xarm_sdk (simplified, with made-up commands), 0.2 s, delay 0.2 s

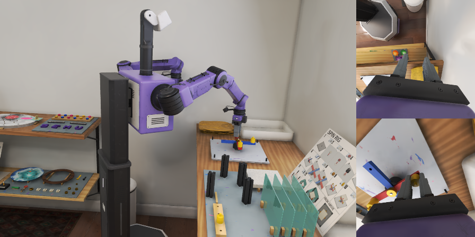R 608 -46 78, 0 0 -100, 80 60 0, 22. L 389 346 230, 0 0 -100, 71 70 0, 40. Base. Camera -494 -1383 666, 45 85 -29, 89 -45 5
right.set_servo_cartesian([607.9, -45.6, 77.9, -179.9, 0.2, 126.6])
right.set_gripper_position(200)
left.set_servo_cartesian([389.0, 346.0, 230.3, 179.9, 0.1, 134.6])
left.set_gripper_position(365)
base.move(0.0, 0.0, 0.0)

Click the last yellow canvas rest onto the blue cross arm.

right.set_servo_cartesian([607.6, -46.1, 79.7, -179.9, 0.2, 126.5])
right.set_gripper_position(327)
left.set_servo_cartesian([389.0, 345.8, 230.4, 179.9, 0.1, 134.6])
